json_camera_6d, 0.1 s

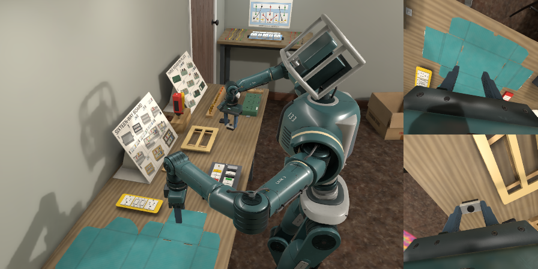R 154 -54 1842, 2 84 54, -84 -27 46, 44. L -72 262 1161, 3 84 54, -10 54 -84, 53. Base. Camera 1047, -2 -85 -53
{"right": {"position": [0.154, -0.054, 1.842], "rotation": [-0.534, 0.465, -0.706, -0.845, -0.271, 0.461], "gripper": 0.044}, "left": {"position": [-0.072, 0.262, 1.161], "rotation": [0.994, 0.031, -0.101, -0.102, 0.536, -0.838], "gripper": 0.053}, "base": [0.000, 0.000, 0.000]}

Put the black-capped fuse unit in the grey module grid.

{"right": {"position": [0.150, -0.024, 1.787], "rotation": [-0.489, 0.474, -0.732, -0.872, -0.241, 0.427], "gripper": 0.030}, "left": {"position": [-0.072, 0.262, 1.161], "rotation": [0.994, 0.032, -0.101, -0.102, 0.536, -0.838], "gripper": 0.052}, "base": [0.000, 0.000, 0.000]}
